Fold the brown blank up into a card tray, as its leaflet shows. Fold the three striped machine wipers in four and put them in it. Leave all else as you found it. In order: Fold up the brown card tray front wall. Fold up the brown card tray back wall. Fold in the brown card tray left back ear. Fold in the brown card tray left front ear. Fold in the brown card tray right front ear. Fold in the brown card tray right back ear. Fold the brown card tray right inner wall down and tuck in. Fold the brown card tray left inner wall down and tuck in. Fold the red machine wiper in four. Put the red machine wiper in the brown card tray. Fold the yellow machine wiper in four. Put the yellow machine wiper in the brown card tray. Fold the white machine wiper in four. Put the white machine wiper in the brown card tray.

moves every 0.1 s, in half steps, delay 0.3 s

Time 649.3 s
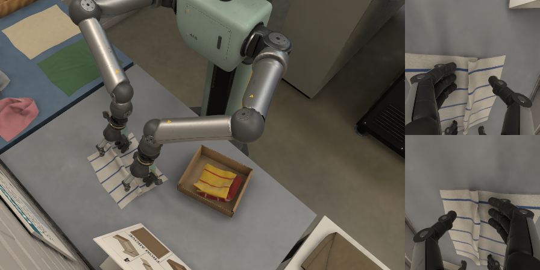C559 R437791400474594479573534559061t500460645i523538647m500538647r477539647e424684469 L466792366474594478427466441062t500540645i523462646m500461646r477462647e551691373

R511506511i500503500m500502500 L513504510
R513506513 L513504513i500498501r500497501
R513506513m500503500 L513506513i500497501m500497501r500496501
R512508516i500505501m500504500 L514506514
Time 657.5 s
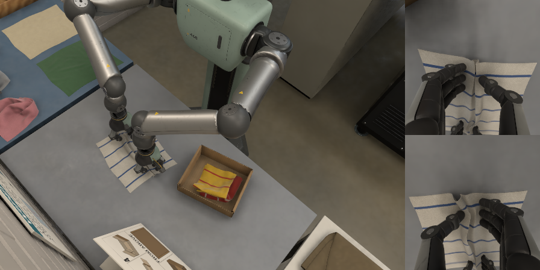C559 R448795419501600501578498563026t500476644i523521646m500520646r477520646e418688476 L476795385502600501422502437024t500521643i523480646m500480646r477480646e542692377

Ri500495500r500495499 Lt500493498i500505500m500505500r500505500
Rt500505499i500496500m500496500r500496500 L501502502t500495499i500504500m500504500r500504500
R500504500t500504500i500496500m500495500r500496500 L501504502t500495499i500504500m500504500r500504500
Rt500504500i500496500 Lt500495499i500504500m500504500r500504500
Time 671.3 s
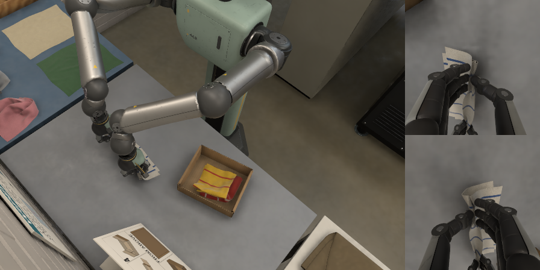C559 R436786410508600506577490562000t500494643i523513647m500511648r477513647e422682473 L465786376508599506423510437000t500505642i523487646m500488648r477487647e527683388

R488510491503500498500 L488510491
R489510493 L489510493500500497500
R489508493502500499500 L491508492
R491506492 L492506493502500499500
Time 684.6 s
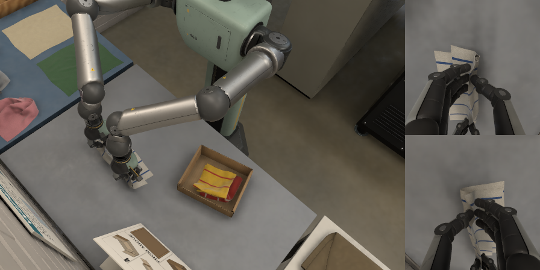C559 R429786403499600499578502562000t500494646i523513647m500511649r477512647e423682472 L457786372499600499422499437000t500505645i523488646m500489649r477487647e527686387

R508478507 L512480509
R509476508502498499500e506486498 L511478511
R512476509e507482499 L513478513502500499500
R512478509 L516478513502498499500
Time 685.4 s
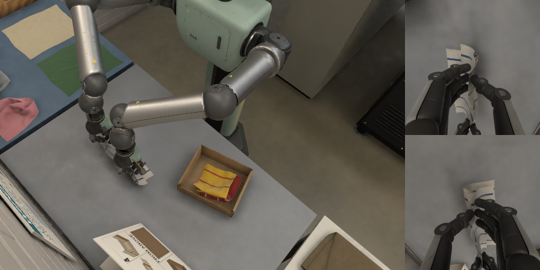C559 R432778405499600500577501564000t500494646i523513647m500511649r477512647e423676474 L461778375499600500423499436000t500505645i523488646m500489649r477487647e532681385

R520484515 L519484518
R520484515500498500500 L521486517502498499500
R520486515500496500500 L521488517502498499500
R518488516 L520490515500496500500
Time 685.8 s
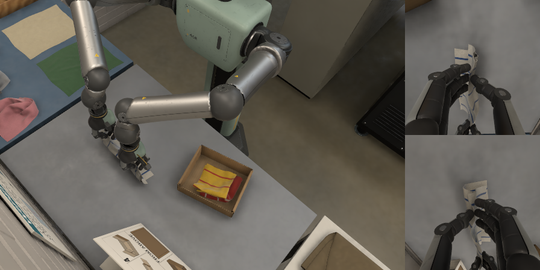C559 R435774408500600500576500565000t500494646i523513647m500511649r477512647e422674476 L465775378499600500424499435000t500505645i523488646m500489649r477487647e536679383

R518490516500498500500 L520492515e510488497
R516492513500498500500 L518494514e507480502
R514492512 L516494513500498500500e507484502
R513494510500498500500 L513496510
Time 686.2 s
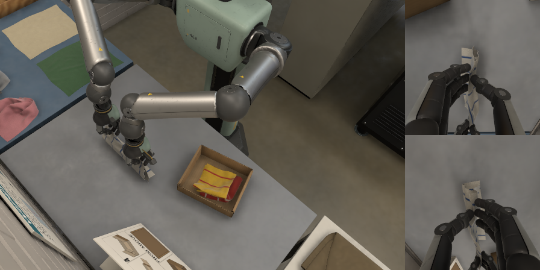C559 R438771411500600500574500567000t500494646i523513647m500511649r477512647e421672478 L469773381500600500426500433000t500505645i523488646m500489649r477487647e540677381

R511496507 L511496507
hold
R502498503
hold
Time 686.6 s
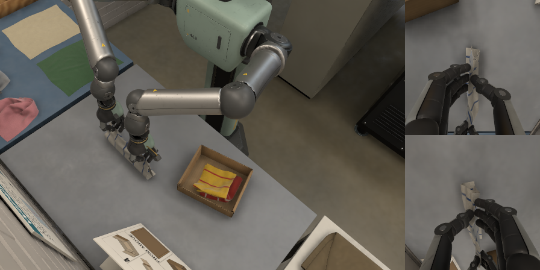C559 R441770413500600500574500568000t500494646i523513647m500511649r477512647e421671479 L472772384499600500427499432000t500505645i523488646m500489649r477487647e542673381

hold
hold
hold
hold
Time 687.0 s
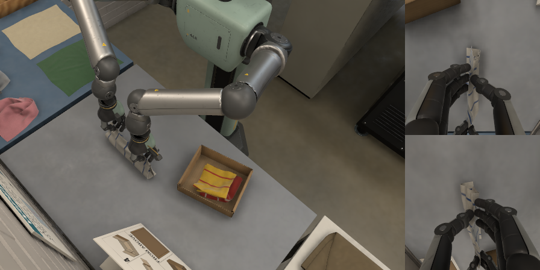C559 R442770413500600500573500568000t500494645i523513647m500511649r477512647e421670480 L472772384500600500427500432000t500505645i523488646m500489649r477487647e543673381

hold
hold
hold
hold
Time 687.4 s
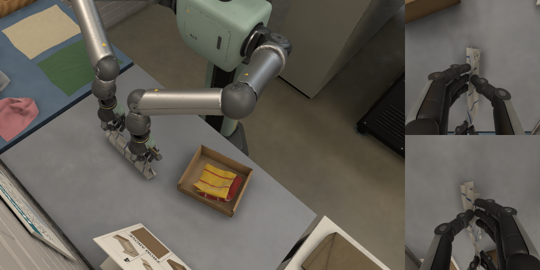C559 R442770413500600500573500568000t500494645i523513647m500511649r477512647e421670480 L472772384500600500427500432000t500505645i523488646m500489649r477487647e542673381

hold
hold
R504498505 L505498506
R506500511 L507498512
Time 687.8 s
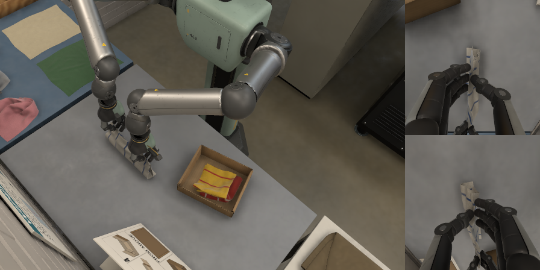C559 R442770413500600500573500568000t500494645i523513647m500511649r477512647e421670480 L472772384500600500427500432000t500505645i523488646m500489649r477487647e542673381

R507500512 L508498514
R507498512 L510500513
R507500512 L510500513
R505502509 L507502512
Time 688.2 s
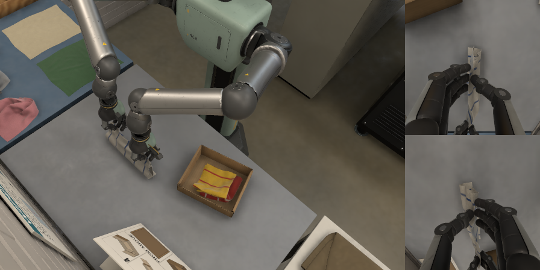C559 R442770415500600500573500568000t500494645i523513647m500511649r477512647e421670480 L473772385500600500427500432000t500505645i523488646m500489649r477487647e543673381

R502504506 L503504508
R501504504 L501504504
R500506503 L500506503
R500508500 L498508501
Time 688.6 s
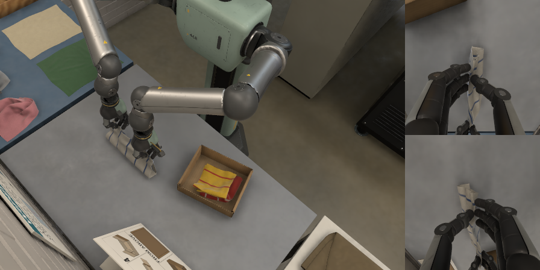C559 R443771417500600500573500568000t500494645i523513647m500511649r477512647e420671481 L474772388500600500427500432000t500505645i523488646m500489649r477487647e544673380

R499508498 L499508498
R498508497 L498506497
L499504498
hold
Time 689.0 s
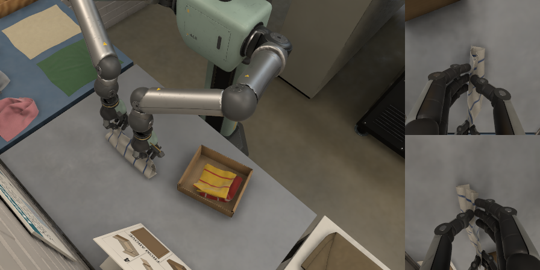C559 R443772417500600500573500568000t500494645i523513647m500511649r477512647e419672481 L474774388500600500427500432000t500505645i523488646m500489649r477487647e543674380

hold
hold
hold
hold
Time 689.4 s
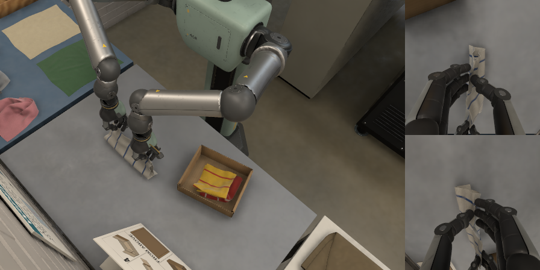C559 R442773416500600500573500568000t500494645i523513647m500511649r477512647e419672480 L473775387500600500427500432000t500505645i523488646m500489649r477487647e543675380

R497500500 L499498498
R493502498 L493500495
R491506495 L491502492499500498500
R488508491 L488504491
R487508490 L487506490
R486506488 L486506488
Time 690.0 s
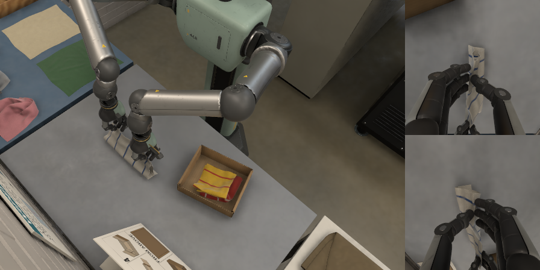C559 R442774416500600500573500568000t500494645i523513647m500511649r477512647e419673480 L473775387500600500427500432000t500505645i523488646m500489649r477487647e542675380

R486508488 L486508488
R486510488 L487510487
R483510488 L487510487
R484512487 L484510487
